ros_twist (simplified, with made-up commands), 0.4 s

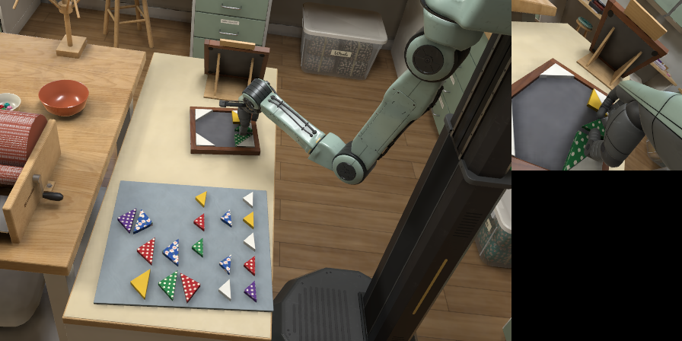R 468 -354 38, 0 0 -100, 3 -100 0, 13, tips 23 33 129, 23 78 130, 8 53 80, -13 50 72. Base. Camera 514 1056 1169, -6 -73 -68, -99 -4 13

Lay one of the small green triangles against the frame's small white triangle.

twist: {linear: {x: 0.002, y: -0.002, z: -0.013}, angular: {x: 0.00, y: 0.00, z: 0.02}}
gripper: {position: 0.010}
thumb: {thumb_x: 0.000, thumb_y: 0.000, thumb_z: 0.000}
index: {index_x: 0.000, index_y: 0.000, index_z: 0.000}
middle: {middle_x: 0.000, middle_y: 0.000, middle_z: 0.000}
ring: {ring_x: 0.000, ring_y: 0.000, ring_z: 0.000}
cmd_vel: {linear: {x: 0.000, y: 0.000}, angular: {z: 0.000}}
